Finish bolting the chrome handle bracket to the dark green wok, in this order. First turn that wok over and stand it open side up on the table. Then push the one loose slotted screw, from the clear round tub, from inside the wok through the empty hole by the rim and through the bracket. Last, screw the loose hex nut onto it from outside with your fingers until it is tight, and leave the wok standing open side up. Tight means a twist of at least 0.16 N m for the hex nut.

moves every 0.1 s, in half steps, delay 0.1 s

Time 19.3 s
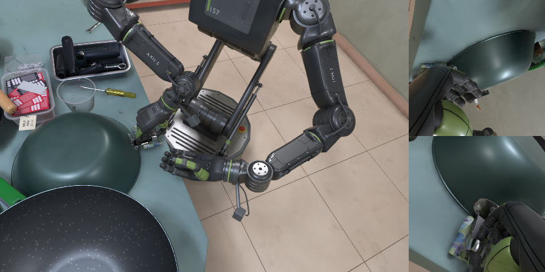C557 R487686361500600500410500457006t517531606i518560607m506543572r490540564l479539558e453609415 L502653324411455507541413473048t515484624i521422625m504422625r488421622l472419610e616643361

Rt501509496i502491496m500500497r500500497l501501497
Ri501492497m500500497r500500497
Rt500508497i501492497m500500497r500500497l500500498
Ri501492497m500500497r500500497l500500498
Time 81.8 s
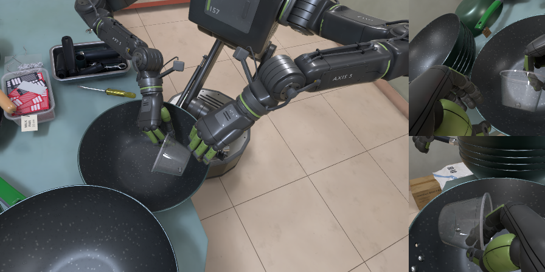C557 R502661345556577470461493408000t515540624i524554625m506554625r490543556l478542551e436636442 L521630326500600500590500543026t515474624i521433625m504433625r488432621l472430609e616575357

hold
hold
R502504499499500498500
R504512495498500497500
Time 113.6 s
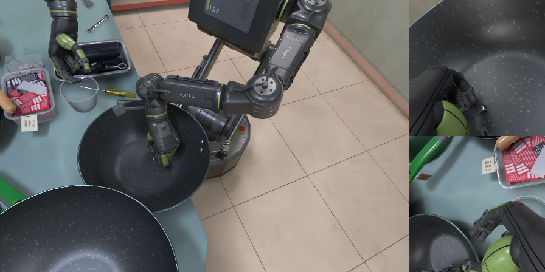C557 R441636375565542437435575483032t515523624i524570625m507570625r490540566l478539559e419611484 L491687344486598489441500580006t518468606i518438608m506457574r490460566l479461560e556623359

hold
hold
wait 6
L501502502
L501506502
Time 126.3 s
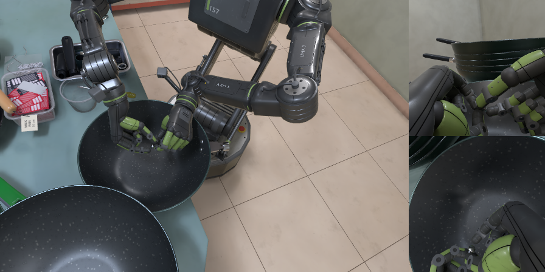C557 R488656338587542477452574454006t515532624i515562625m506543574r490540566l479539559e436624435 L491660336447564444481555581000t518463606i519447608m507457568r490458560l478460554e572613351

Rt500505500i500496500
Rt500505500i500495500
Rt500503499i500498499
Rt501505498i501496498m500500498r500500498l500500498
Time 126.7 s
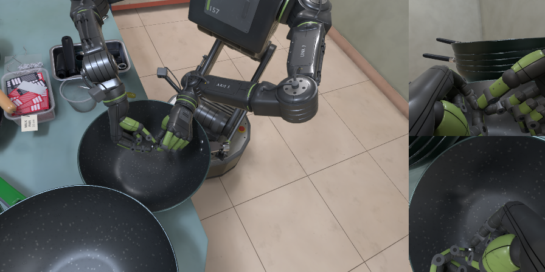C557 R488656338587542477452574454001t515535625i516558626m506543574r490540566l479539559e436624435 L491660336447564444481555581000t518463606i519447608m507457568r490458560l478460554e572613351

Rt501507498i501495498m500500497r500500497 Lt499498499
Rt501508498i501495499m500500497r500500497l500500497
Rm500500497r500500497
Rm500500497r500501498l500501498
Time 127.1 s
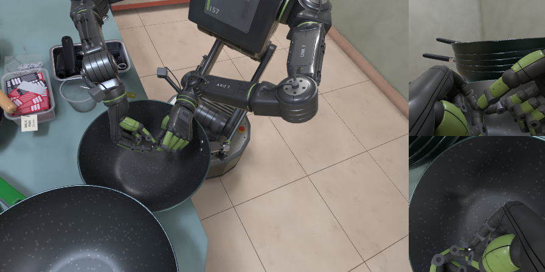C557 R488656338587542477452574454000t515536625i516557625m506544572r490540563l479539557e436624435 L491660336447564444481555581000t518463606i519447608m507457568r490458560l478460554e572613351

Rr500501498
hold
hold
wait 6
Lt500499500i500501500
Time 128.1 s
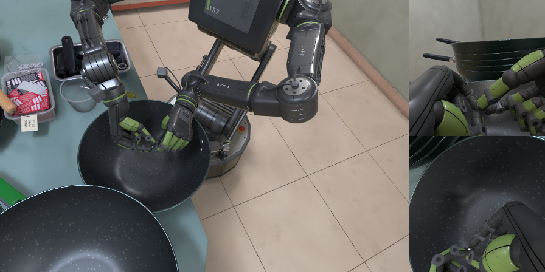C557 R488656338587542477452574454000t515536625i516557626m506544569r490541561l478540555e436624435 L491660336447564444481555581000t517463606i519447608m507456568r490458560l478460554e572613351

Lt501500500i500501500
Lt500502500i500498500
Ri500497499 Lt500505501i500496499
Rt500504499 L501496502t499511500i498487499m500500502r500500501l500500501
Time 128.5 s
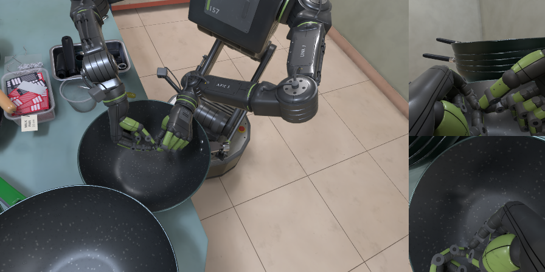C557 R488656338587542477452574454000t515539624i517553625m506544569r490541561l478540555e436624435 L491660336447564444481555581000t517464606i519445608m507456568r490458560l478460554e572613351

Lt499515500i497479498m500501503r500501503l501501502
Lt500511501i498485500m500500505r500502503l501501504
Rt500502501i500499501m500500506r500499505l501499504 Lt500505500i499494500r500501503l501501503
hold
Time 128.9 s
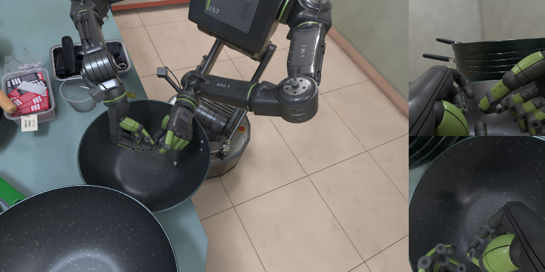C557 R488656338587543477452574454000t515541624i517553625m506544569r490541561l478540555e436624435 L491660336447564444481555581022t517478607i516426607m507457572r490460563l479461558e572613351

Rt500503500i500497500 Lm500500501r500500502l500500501
Rt500505498i501496498m499500500 Ll500500501
Rt500506498i501495498m500500497r500500498l500500498
R489492506t500503499i500497499m500500498r500500498l500500499 Lm500500501
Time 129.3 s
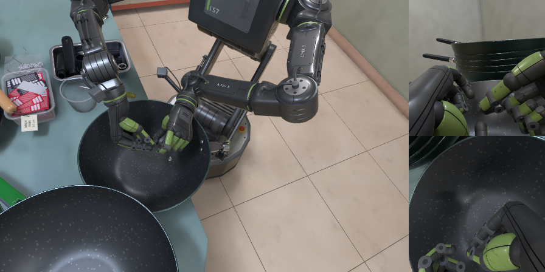C557 R488656338587542477452574454000t515541625i517553625m506543574r490540566l479539559e436624435 L491660336447564444481555581022t517479607i517427607m507457574r490460566l478461559e572613351

R472484509t500496500i499503500m501500500r500501500
R456476515500502500500t500490500i499509500m500500502r500500502l500500501
R446474521500504500500t500490500i499510500l500500502
R442472529500508500500i499507500
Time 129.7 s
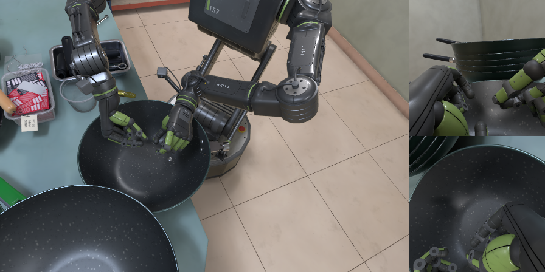C557 R481653340587543476451574454000t515536624i516558625m506543574r491540566l479539559e434623437 L491660336447564444481555581022t517479607i517427607m507457574r490460566l478461559e572613351

R443472538500512500500
R444474545500516500500
R445476547500518500500t500499500
R446478548500518500500e471484562
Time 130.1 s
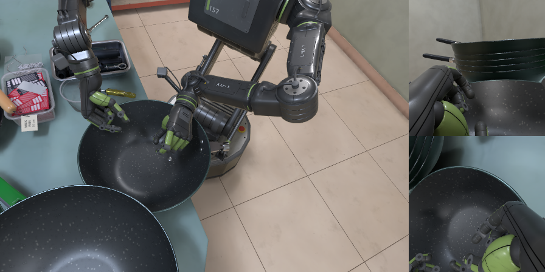C557 R468647348584543467446574460007t515531624i515563625m506544574r491540566l479539560e427621448 L491660336447564444481555581022t517479607i517427607m507457574r490460566l478461559e572613351

R447478550500518500500e474482562
R446478548500520500500e479486561
R448480547500520500500e483490558
R457482540500516500500e487488550
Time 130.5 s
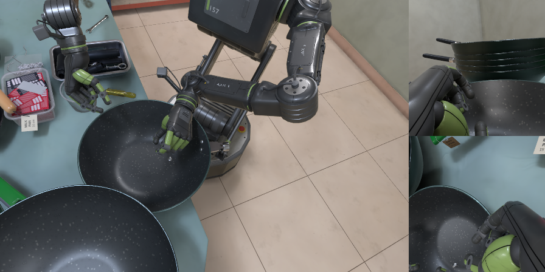C557 R455643359578542454441574468008t515530624i515563625m506544574r491540566l479539560e422617463 L491660336447564444481555581022t517479607i517427607m507457574r490460566l478461559e572613351

R464484532500512500500
R480488520500506500500
R496494508500502500500
hold
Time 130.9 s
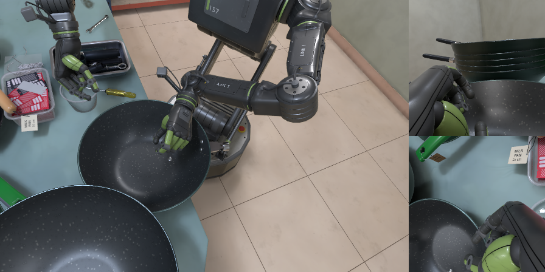C557 R449640365574542448439574473008t515530624i515563625m506544574r491540566l479539560e420615472 L491660336447564444481555581022t517479607i517427607m507457574r490460566l478461559e572613351

hold
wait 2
L504500502505500494500t501492500i501508500
L505504504511500484500t500495499i500502499
L506506505513500478500t501490497i502509497m500500498r500499498l500499498
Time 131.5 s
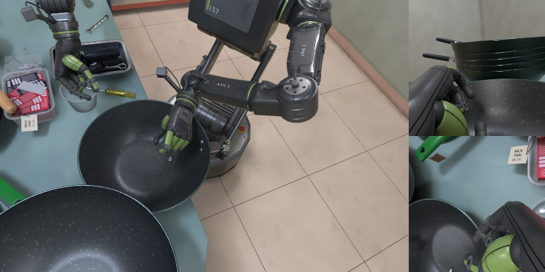C557 R448641364574542448439574473008t515530624i515563625m506544574r491540566l479539560e420615472 L491660336449566445482555582019t517477607i517429608m507457574r490460566l478461559e573612351

L506510505517498472500t500494500i500504501m499500500r500500501l501500500
L508510504518498471500r500500501e493478500
L506510505520500470500t500502502i500503502m500500501
L506512505520500470500t500501500
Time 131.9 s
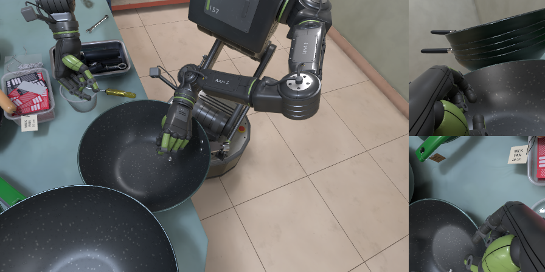C557 R449641364574542448439574473008t515530624i515563625m506544574r491540566l479539560e420615472 L493663337464581453492547588007t517468606i517435608m506457574r490460566l479461559e572609350

L508512504520498470500t500500499i500503499
L508510504520498470500t501490495i502511494m500500498r500500498l500499499
L506512505520498470500t500499500i500501500m500499500r501500500l500500501
L505512504518500471500r500500501l500500501e481490504
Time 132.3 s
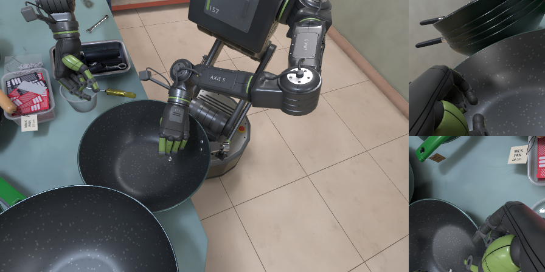C557 R449641364574542448439574473008t515530624i515563625m506544574r491540566l479539560e420615472 L495667339485593466501534594003t517467605i518441606m506457574r490460566l479461559e570606351

L507512502518500471500i499495503m500500501r500500501e479490506
L506514505520498470500e475494506
L506514505520498470500i500499500
L506514505518500471500
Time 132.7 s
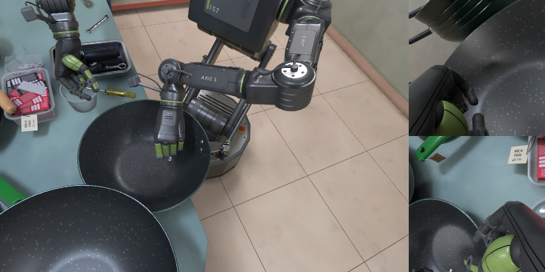C557 R449641364574542448439574473008t515530624i515563625m506544574r491540566l479539560e420615472 L497670340507598480506519598005t517468606i518439608m506456574r490460566l479461560e565604353

L508514504518500471500
L508516504516498475500
L511518504512498483500
L515522506507500490500
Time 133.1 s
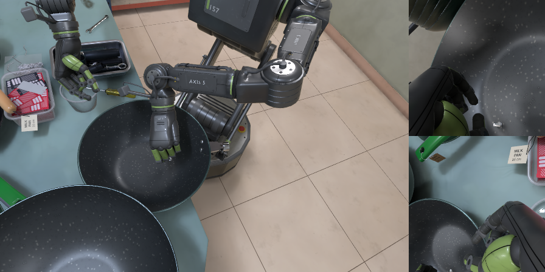C557 R449641364574542448439574473008t515530624i515563625m506544574r491540566l479539560e420615472 L499674342529596494508504600005t517468606i518439608m506457574r490460566l479461560e560606355

L515522506504500495500
L516522508
L516522508
L512518506
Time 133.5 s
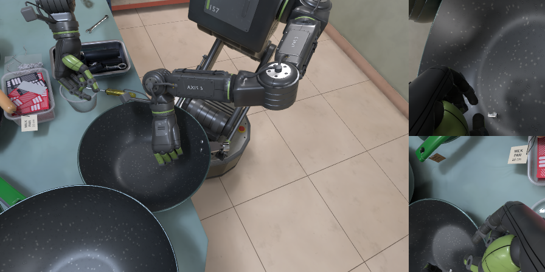C557 R449641364574542448439574473008t515530624i515563625m506544574r491540566l479539560e420615472 L502679343534594498508500600005t517468606i518439608m506457574r490460566l479461560e560609355

L511514504
hold
hold
hold
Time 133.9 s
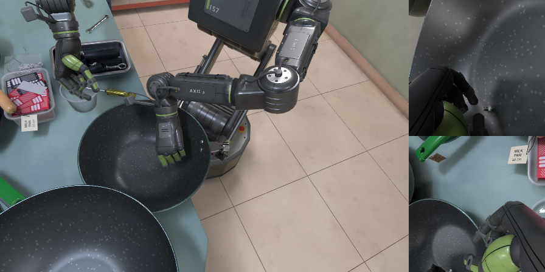C557 R449641364574542448439574473008t515530624i515563625m506544574r491540566l479539560e420615472 L504683344534594497508500600005t517468606i518439608m506457574r490460566l479461560e561611355

L502502499e496496501
L502508499
L504510499
L504508499500502500500
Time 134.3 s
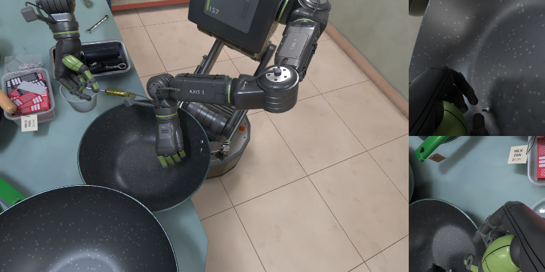C557 R448641364574542448439574473008t515530624i515563625m506544574r491540566l479539560e420616472 L504684344534594498508500600005t517468606i518439608m506457574r490460566l479461560e560611355

L503510498
L502508499
L501506502
L501504502
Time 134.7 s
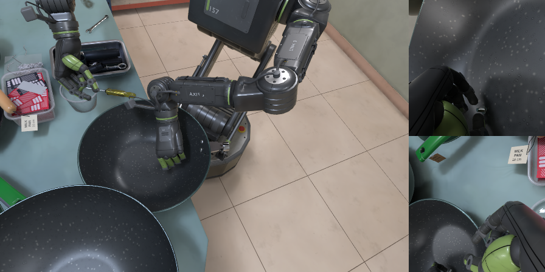C557 R449640364574542448439574473008t515530624i515563625m506544574r491540566l479539560e420615472 L504686343534594497509500600005t517468606i518439608m506457574r490460566l479461560e560612355

hold
hold
hold
L504498502t500495500i500505500
L506500501
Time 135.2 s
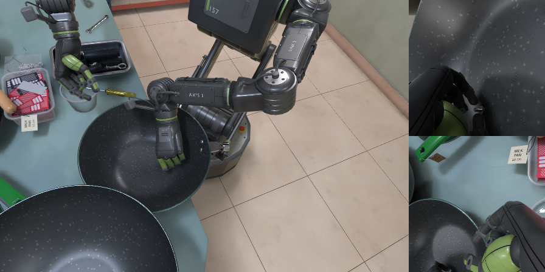C557 R449641364574542448439574473008t515530624i515563625m506544574r491540566l479539560e420615472 L504687343534594497509500600005t517468606i518439608m506457574r490460566l479461560e560613355

Li500505500
Li500505500
Li501505500
Lt500503500i500501499
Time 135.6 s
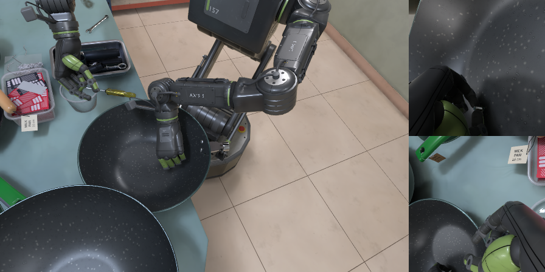C557 R449641364574542448439574473008t515530624i515563625m506544574r491540566l479539560e420615472 L504687343534594497509500600000t517463606i518444609m506457574r490460566l479461560e560613355

Lt501500499i501502498m500500499r500500499l500500499
Lm500500497r500500497l500500497
Lt501497499i501503499l501500497
Lm500500497r500500497
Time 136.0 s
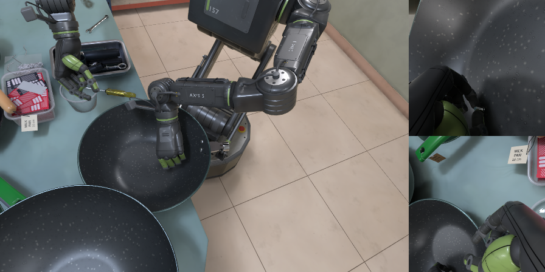C557 R449641364574542448439574473008t515530624i515563625m506544574r491540566l479539560e420615472 L504687343534594497509500600000t518464605i519446608m506457572r490460564l479461558e560613355

Li500503499m500500497r500500497l501500497
Lm500500497r500500497
Lt500498499m500500497
Lm500499498r500499498l500499499
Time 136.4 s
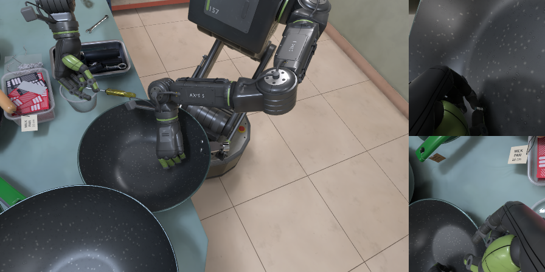C557 R449641364574542448439574473008t515530624i515563625m506544574r491540566l479539560e420615472 L504687343534594497509500600000t518464606i519447607m507457568r490460561l479461555e560613355

hold
hold
L501490502m500500501r499499500
L501482502
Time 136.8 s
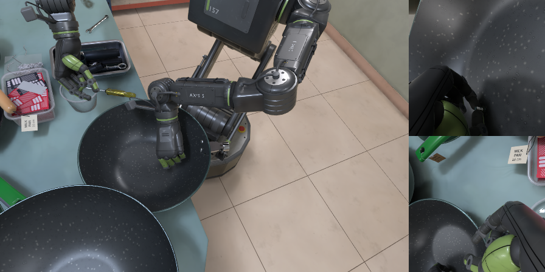C557 R449641364574542448439574473008t515530624i515563625m506544574r491540566l479539560e420615472 L504687343534594497509500600000t518463606i519447607m507456567r490459559l479460554e560613355

L503478500r500500501
L503482500
L502488499
hold
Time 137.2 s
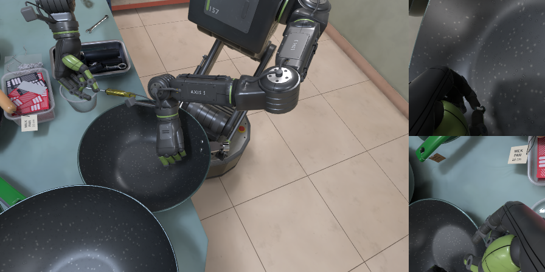C557 R449641364574542448439574473008t515530624i515563625m506544574r491540566l479539560e420615472 L504683344534594497509500600000t518463606i519447607m507456567r490459560l479460554e561611354

hold
hold
L498500501496500501500
L494502499491500502500
L492506496490500503500
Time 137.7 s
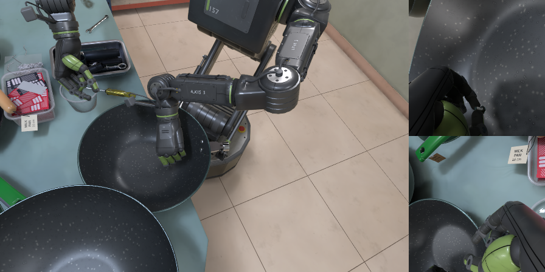C557 R449641364574542448439574473008t515530624i515563625m506544574r491540566l479539560e420615472 L504683343534594496509501600000t518463606i519447607m507456567r490459560l479460554e561611355

L492508496488500504500
L493508498490500503500
L496508498491500502500
L500506500
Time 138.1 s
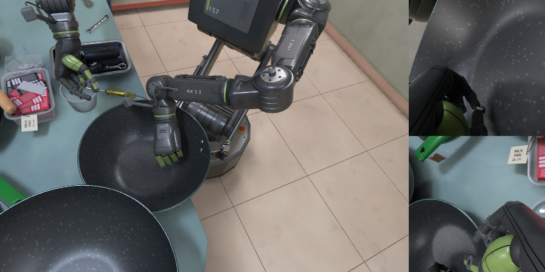C557 R448641364574542448439574473008t515530624i515563625m506544574r491540566l479539560e420615472 L501685342532594488509509599000t518463606i519447607m507456567r490459560l479460554e558612356

L501504502
hold
hold
L502498499
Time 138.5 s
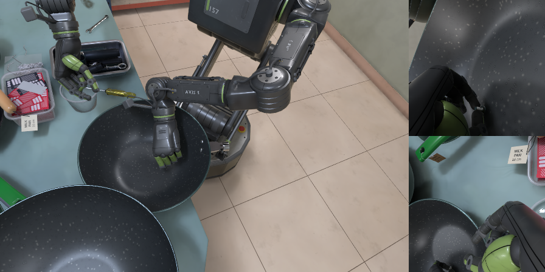C557 R449641364574542448439574473008t515530624i515563625m506544574r491540566l479539560e420615472 L501687342531594487508511599000t518463606i519447607m507456567r490459560l479460554e557613356

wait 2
L503500500
L503504500
L503506500
L501504502
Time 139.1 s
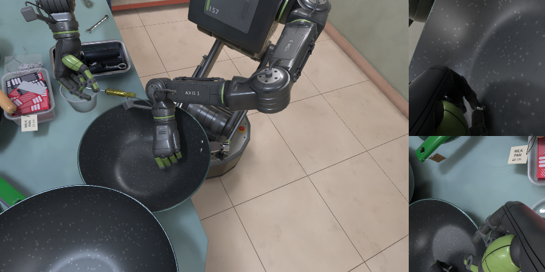C557 R449641364574542448439574473008t515530624i515563625m506544574r491540566l479539560e420615472 L501687342531594487508511599000t518463605i519447607m507456567r490459560l479460554e557614356

L501498502
hold
hold
hold
